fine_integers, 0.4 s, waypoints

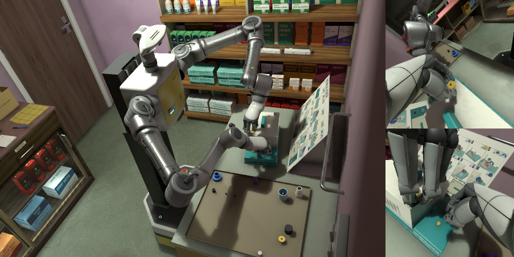R 549 -33 63, -2 30 -95, 93 36 10, 6, tips 17 40 134, 25 61 135, 7 62 135, -11 44 72. L 490 35 128, 0 0 -100, 24 97 0, 21, tips 16 -33 134, 26 -69 136, 7 -70 136, -11 -43 71. Base. Camera 832 -1060 1168, -39 65 -65, 91 37 -18
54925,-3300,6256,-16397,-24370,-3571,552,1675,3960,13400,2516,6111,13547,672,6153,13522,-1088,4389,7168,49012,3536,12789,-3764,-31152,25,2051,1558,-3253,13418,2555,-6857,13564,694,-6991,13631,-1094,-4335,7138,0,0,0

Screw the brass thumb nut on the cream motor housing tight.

54833,-3404,4810,-16404,-24183,-3343,1281,1639,3991,13394,2518,6130,13553,761,7525,14211,-1086,4389,7178,49209,3672,12628,-6007,-30784,46,190,1783,-5424,12757,2364,-5587,13180,602,-5591,13084,-1094,-4336,6840,-3,-1,-1
